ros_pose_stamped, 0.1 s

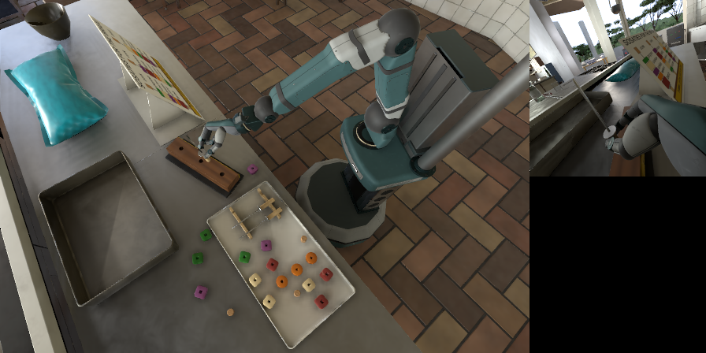R 676 21 121, 65 57 -51, 60 -79 -11, 1, tips 15 35 124, 16 59 125, 7 45 62. Camera 583 477 810, -9 -43 -90, -97 23 -1
pose: {position: {x: 0.6756, y: 0.0213, z: 0.1214}, orientation: {x: -0.831, y: -0.252, z: -0.451, w: 0.204}}
gripper: {position: 0.0013}
thumb: {thumb_x: 0.0152, thumb_y: 0.0354, thumb_z: 0.1236}
index: {index_x: 0.0157, index_y: 0.0586, index_z: 0.1251}
middle: {middle_x: 0.0066, middle_y: 0.0449, middle_z: 0.0623}

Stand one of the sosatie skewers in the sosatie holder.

pose: {position: {x: 0.6881, y: 0.0053, z: 0.1196}, orientation: {x: -0.799, y: -0.251, z: -0.515, w: 0.183}}
gripper: {position: 0.0000}
thumb: {thumb_x: 0.0162, thumb_y: 0.0490, thumb_z: 0.1188}
index: {index_x: 0.0178, index_y: 0.0452, index_z: 0.1199}
middle: {middle_x: 0.0065, middle_y: 0.0444, middle_z: 0.0628}
